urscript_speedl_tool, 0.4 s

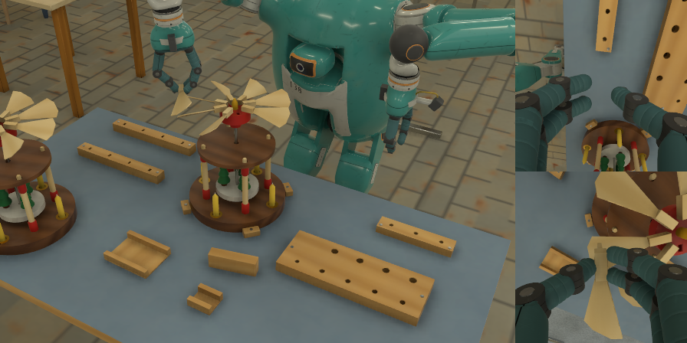R -168 607 1147, 8 100 1, 99 -8 14, 8, tips 0 -13 145, 12 13 146, -12 12 146. L 293 690 1051, 4 100 8, -44 9 -89, 18, tips 0 18 145, 12 -17 146, -12 -16 146. Base. Camera 1709, 0 59 81, 100 0 0

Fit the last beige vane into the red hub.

speedl(in_tool([-0.060, 0.227, -0.001, -0.01, 0.02, -0.34]), a=5) # right
rq_move(255) # right
set_thumb([0.000, 0.000, 0.000]) # right
set_index([0.000, 0.000, 0.000]) # right
set_middle([0.000, 0.000, 0.000]) # right
speedl(in_tool([0.000, 0.000, 0.000, 0.00, 0.00, 0.00]), a=5) # left
rq_move(220) # left
set_thumb([0.000, 0.000, 0.000]) # left
set_index([0.000, 0.000, 0.000]) # left
set_middle([0.000, 0.000, 0.000]) # left
set_base([0.000, 0.000, 0.000])
